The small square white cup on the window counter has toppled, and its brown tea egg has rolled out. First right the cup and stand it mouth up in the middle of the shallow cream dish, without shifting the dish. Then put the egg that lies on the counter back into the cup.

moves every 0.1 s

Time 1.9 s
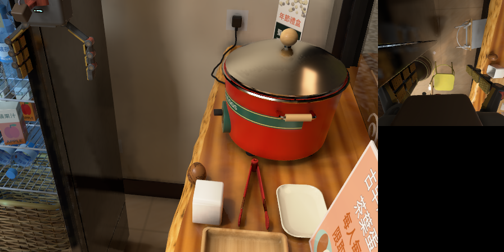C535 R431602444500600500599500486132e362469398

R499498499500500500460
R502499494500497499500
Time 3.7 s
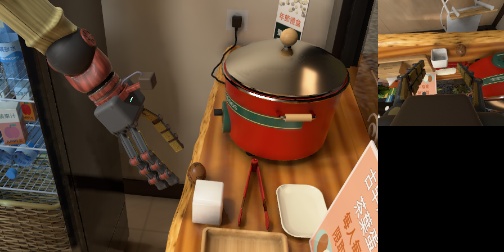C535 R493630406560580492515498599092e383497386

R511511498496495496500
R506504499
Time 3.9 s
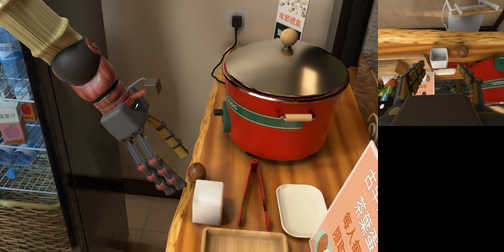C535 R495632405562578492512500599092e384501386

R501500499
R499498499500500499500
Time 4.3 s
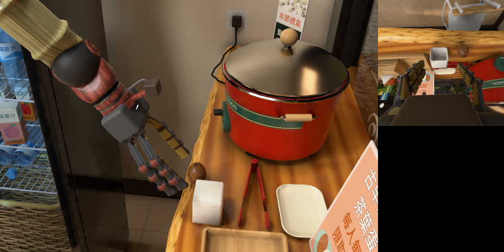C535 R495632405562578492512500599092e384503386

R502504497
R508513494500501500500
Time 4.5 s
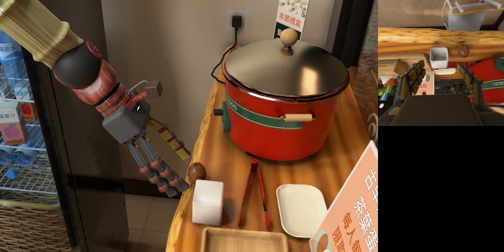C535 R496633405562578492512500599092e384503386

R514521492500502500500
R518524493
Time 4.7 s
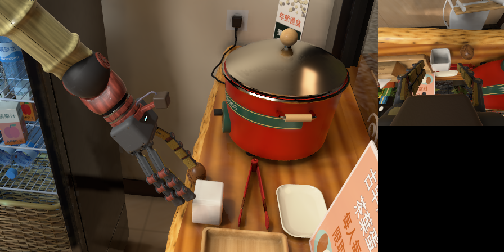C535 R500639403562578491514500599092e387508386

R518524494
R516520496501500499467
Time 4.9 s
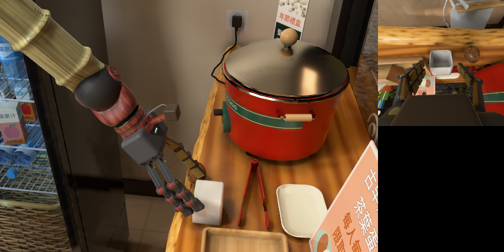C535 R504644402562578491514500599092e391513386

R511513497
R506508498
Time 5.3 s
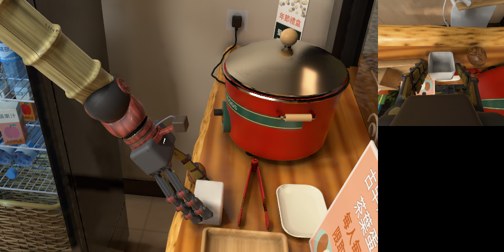C535 R507648402562578491514500599077e394519386

hold
hold
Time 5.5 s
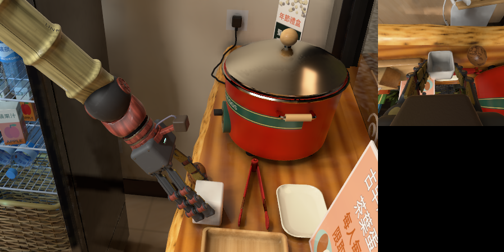C535 R507648402562578491514500599067e394519386

hold
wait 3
R497498499
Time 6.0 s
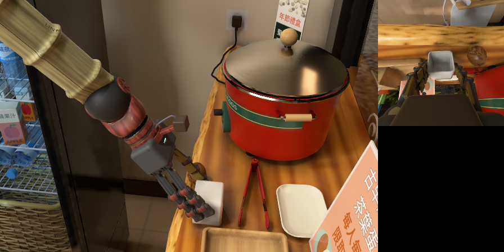C535 R507648402562578491514500599067e394519386

R497497499
R497497499
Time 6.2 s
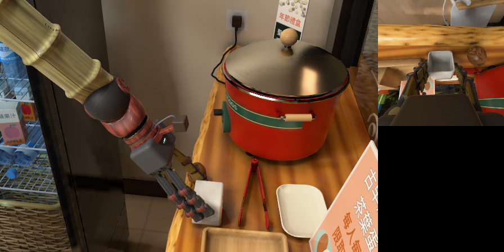C535 R507648402562578491514500599067e393519386

hold
hold
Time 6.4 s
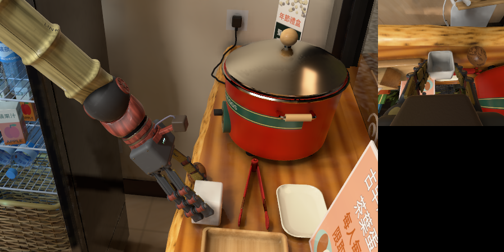C535 R507648402562578491514500599067e393519386

R499487499501502500500
R501476499504505499500
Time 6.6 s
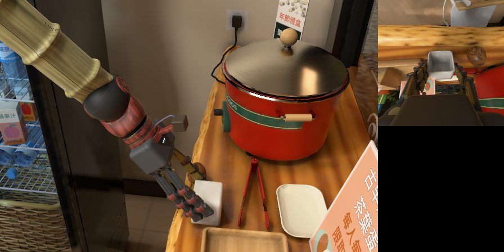C535 R507648402562578491514500599067e393518386

R507466499510512497500
R510467498516519496500
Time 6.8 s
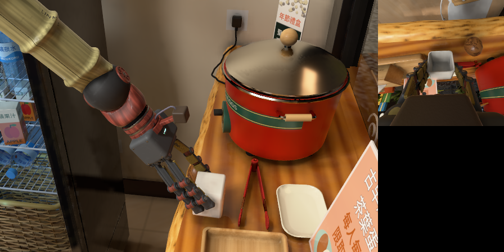C535 R508641402563577491522493597067e392514385

R515475499520525495500
R517486499523527494500
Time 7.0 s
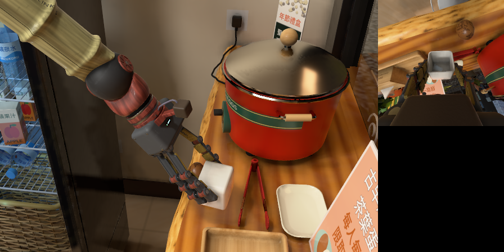C535 R511635402564577492538478590067e392512385

R517493499524528494500
R517492499525528494500
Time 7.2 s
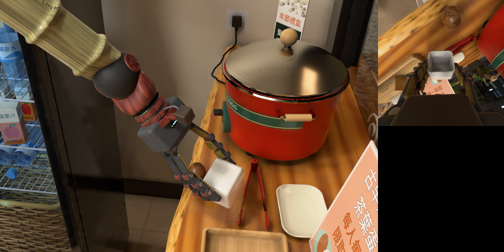C535 R515634402565575492554462575067e392515384

R517490499526528494500
R517491498526528494500
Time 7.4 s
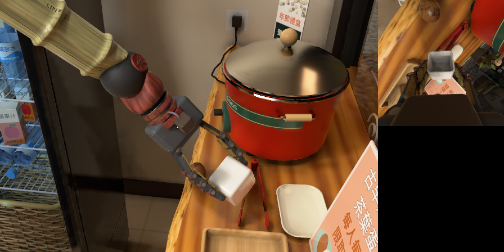C535 R519633402566574492566447553067e392518384

R517492498526527494500
R518493499526527494500
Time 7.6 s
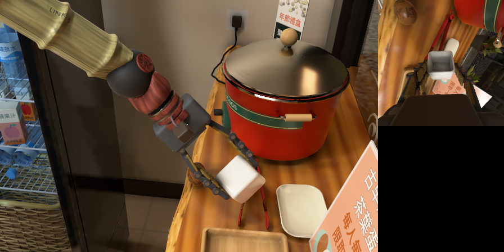C535 R523632401568573493572436528067e393521383

R518494500526527494500
R518496500526526494500
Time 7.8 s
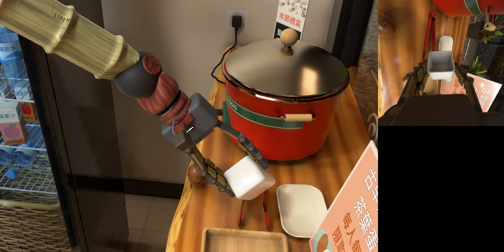C535 R528631401569572493572431501067e393526383

R519498500527526494500
R520500499527526494500
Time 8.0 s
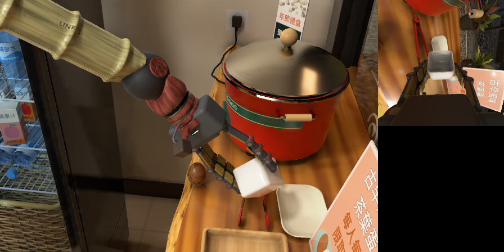C535 R531631402571571493568430481067e394531382

R520502499527526495500
R520503500528525495500
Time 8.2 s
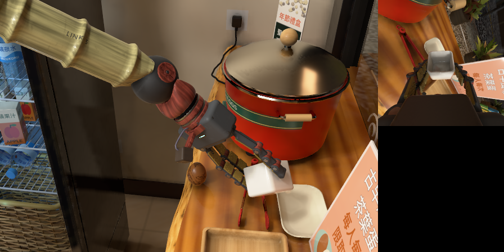C535 R537632402572569493557436448067e395537382

R520502500528525494500
R520502499528525494500e513528501
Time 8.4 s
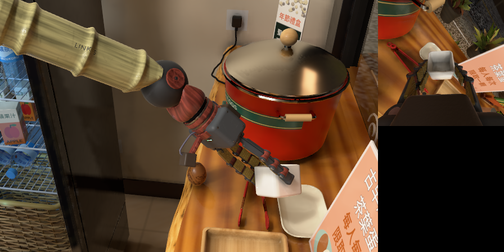C535 R541633402573568494543447427067e397544382

R520502499528524494500
R520502500528524495500e520519502
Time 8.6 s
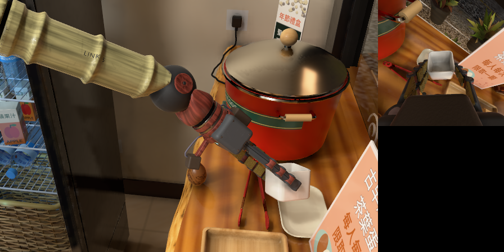C535 R546634402575566494526462411067e399548382

R518508500527522496500
R517511500524519495500
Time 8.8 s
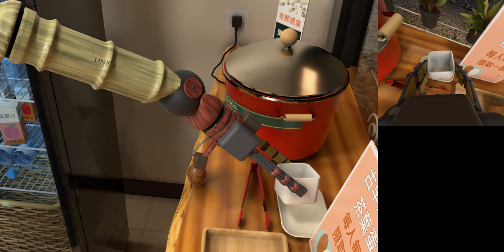C535 R550635402576565494513476404067e403552382

R511518499517513496500
R506518499510508497500
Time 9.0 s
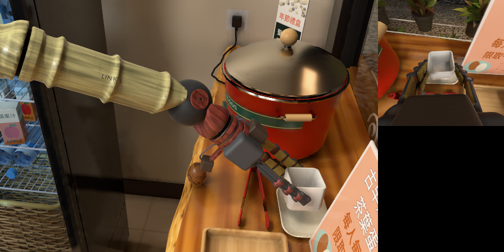C535 R554640402577564495498494400067e404561382

R502514499505504498500
R500509499
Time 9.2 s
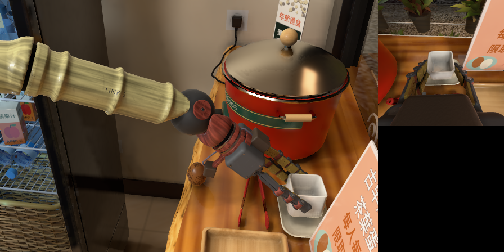C535 R555644402577564495495499400067e404567382

R498502499501500499500e508499501
Re507492501
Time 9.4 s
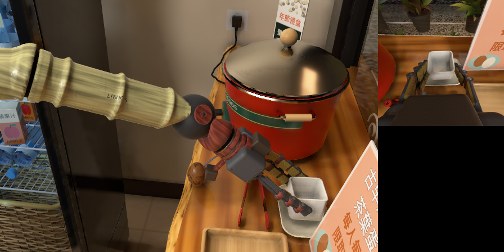C535 R556646402577563495494499400067e405567382

R496495499
hold
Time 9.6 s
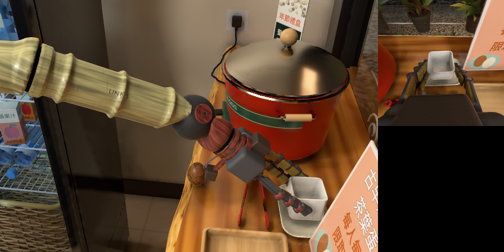C535 R556646402578563496495500400067e406565382

R496498499
R495501500
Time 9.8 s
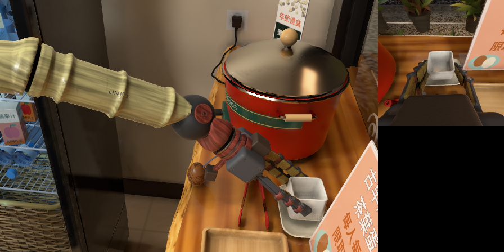C535 R556646402577563496495500400067e406565382

R495504501
R495504500e502508501
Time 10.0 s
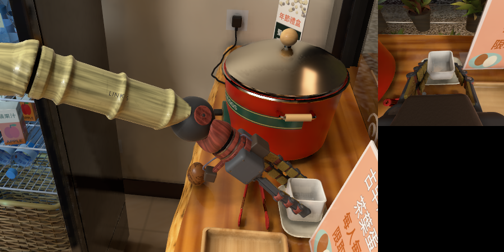C535 R555647402577563496495500400067e406566382

R496501499500500499518
R496498499
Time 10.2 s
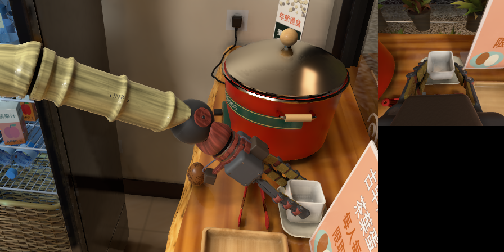C535 R556648403578563496495500400067e406566382

hold
hold
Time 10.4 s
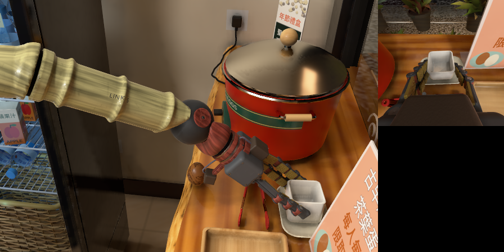C535 R555648403578563496495500400067e406567383

hold
hold
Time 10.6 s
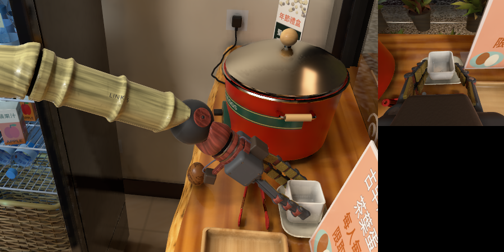C535 R555648403578563496495500400078e406567383

hold
hold
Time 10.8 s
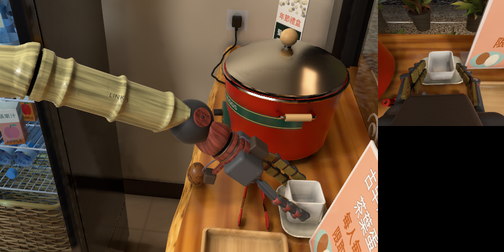C535 R555648403578563496495500400085e406567383

R495496498e503500501
R491489499
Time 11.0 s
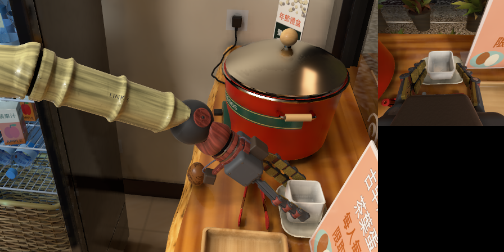C535 R555649403578563496495500400085e406566383

R486479500
R480472501
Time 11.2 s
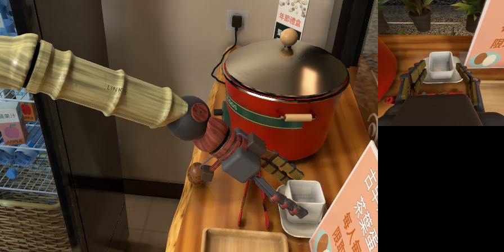C535 R553645403578562496495500400085e404561383

R476469502500500501500
R473469504500501502480
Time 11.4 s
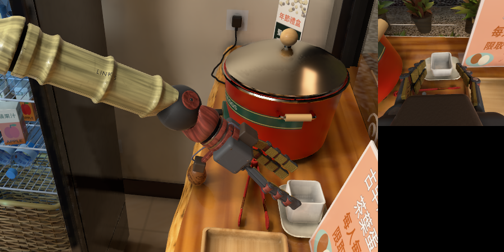C535 R549639404578562496495500400085e401553383

R465474510500501503500
R457480516500500503500
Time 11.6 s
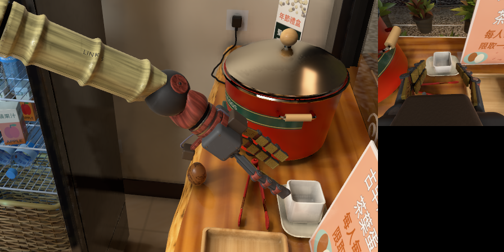C535 R542634406577564496494500400085e397545383

R450485522500500504500
R445490525500501505500
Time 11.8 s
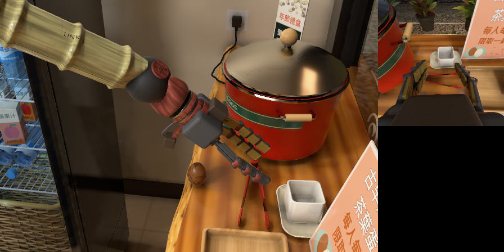C535 R533631410576565496495500400074e390538385

R445496526500501505500
R448503525500500504500
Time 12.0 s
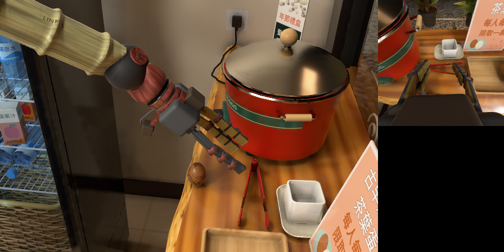C535 R521630416574567496494500400065e383533387

R456506521500500504500
R464507516500500504500
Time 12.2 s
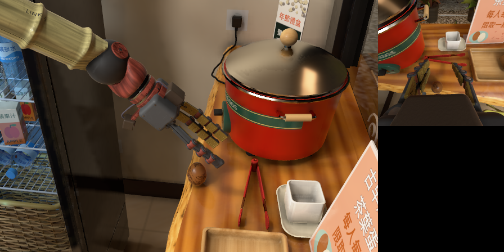C535 R512631421573569496495500400065e378531389

R474504511
R482503507
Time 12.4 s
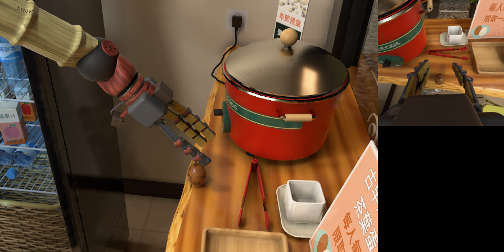C535 R506633424571570496495500400065e375529390

R490500504
R495499502500500501500
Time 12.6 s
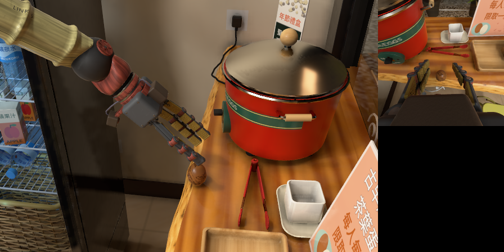C535 R504633425571570496495500400065e374529390

hold
hold
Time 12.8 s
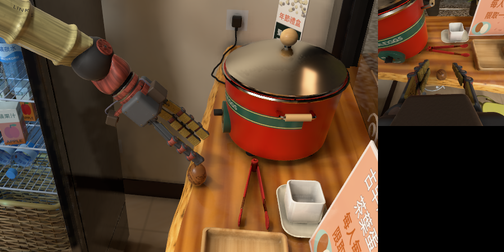C535 R504634425571571496495500400065e374529391

R498499499
R493505499e501505503
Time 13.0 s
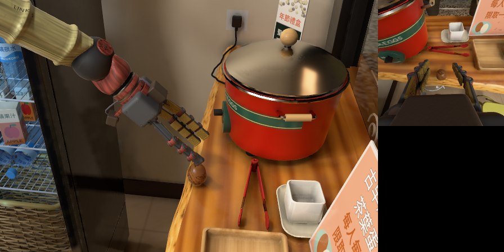C535 R504634425570571496495500400065e374529391

R489513499e501509503
R489521499
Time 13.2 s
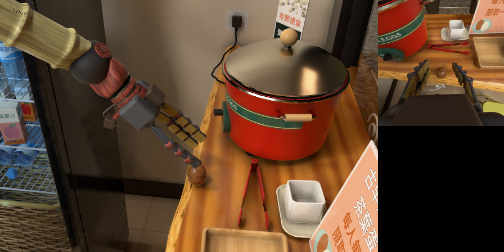C535 R502636425570571496495500400065e373530391

R492524499
R495521499
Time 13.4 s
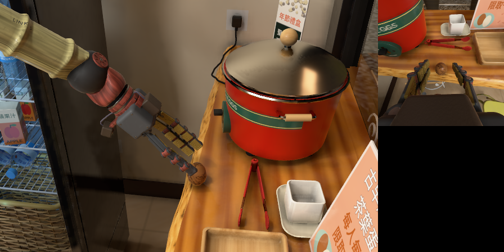C535 R500642425570571496495500400065e373534391

R498516499500500500465
R498511499
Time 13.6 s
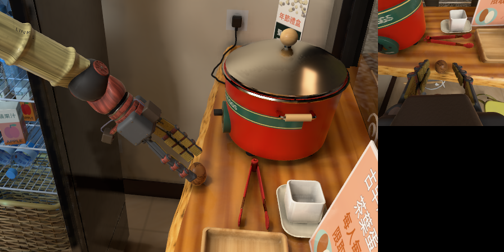C535 R500646426570571496495500400065e373537391

R498507499
R499501499501500499500
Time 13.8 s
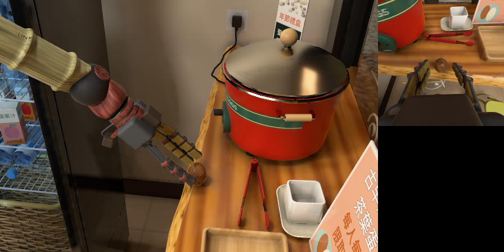C535 R500648426570571496495500400065e374539391

hold
hold
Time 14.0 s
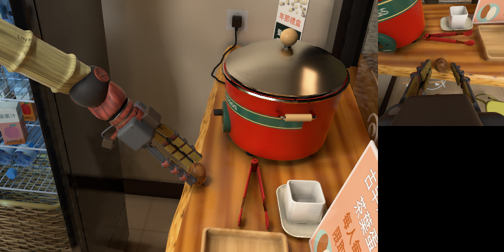C535 R500649425570571496494500400052e373540391

R499498499
hold
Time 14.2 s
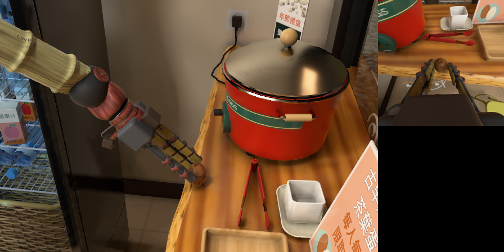C535 R500648425571571496495500400037e373540391

hold
R502489498
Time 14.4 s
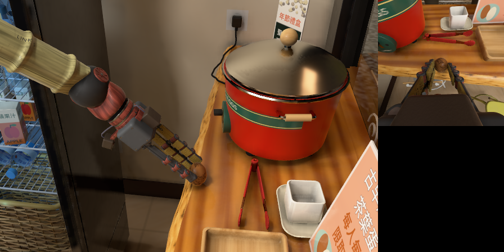C535 R500648425571571496495500400036e373540391

R508478495500500500493
R522468490500500500504
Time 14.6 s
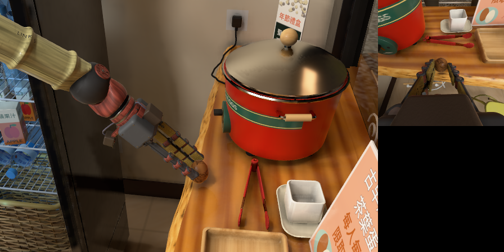C535 R502645425571571496495500400036e374537391

R534466483
R546467479
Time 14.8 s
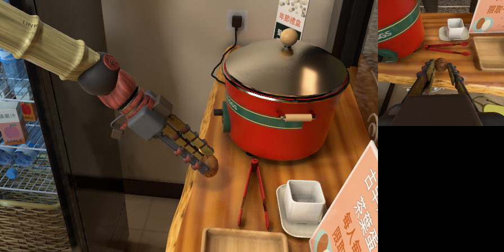C535 R506640423571571496495500400036e379533390

R552471476
R555475475
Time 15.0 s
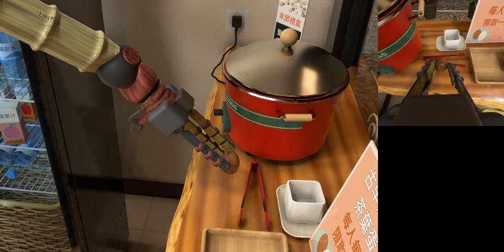C535 R520633417570571496494500400036e387530388

R555476474
R552481475
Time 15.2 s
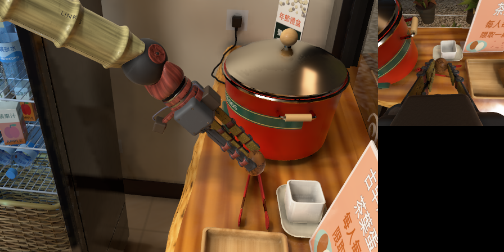C535 R532628411570572496494500400036e395529386

R549487476
R543494479
